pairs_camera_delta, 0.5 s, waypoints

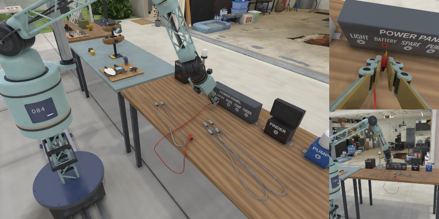R 301 -55 1259, 49 47 74, 57 47 -68, 14. Base. Camera 742, 0 -82 -57

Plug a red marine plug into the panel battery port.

position x=+16 y=-8 z=+12 rotation rx=+0.5 ry=-1.2 rz=-1.0 grip=-14
